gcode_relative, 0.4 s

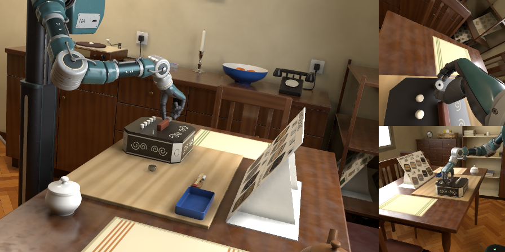R 461 82 884, 0 -1 -100, 36 93 -1, 30, tips 15 24 125, 24 70 126, 6 69 125, -10 40 66, -21 39 60. Base. Camera 1134 -1366 1321, -36 89 -28, 90 41 13

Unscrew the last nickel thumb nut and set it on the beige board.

G91 G1 X1.1 Y-1.1 Z-4.9 A0.4 B-0.2 C-47.9 S22.9
M100 (thumb) 0.1 4.9 0.0
M100 (index) -0.3 -5.8 0.0
M100 (middle) 0.0 -4.2 -0.1
